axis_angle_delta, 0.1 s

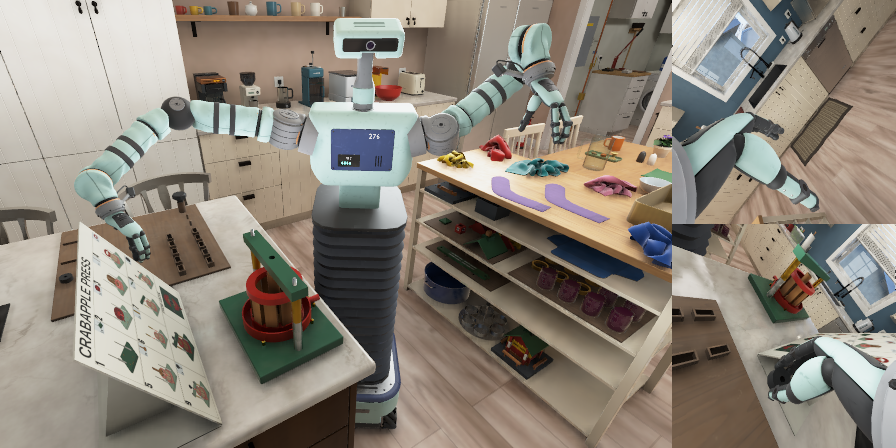R 385 -576 112, 0 -1 -100, 54 84 0, 23, tips 9 25 106, 20 60 107, 3 61 107. L 311 389 423, 0 0 -100, -91 -42 0, 81, tips 13 10 103, 18 -89 104, 3 -90 105. Base. Camera 1145 -36 644, -87 -3 -49, -4 100 1

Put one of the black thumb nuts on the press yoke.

right position: -2.0 4.4 2.3; rotation: 0.02 0.06 1.00 10.3; gripper: 0.8; thumb: 0.2 2.0 -0.6; index: -0.1 -1.0 -0.2; middle: 0.0 -1.1 -0.3
left position: 0.0 0.0 0.0; rotation: -0.76 -0.60 -0.25 0.1
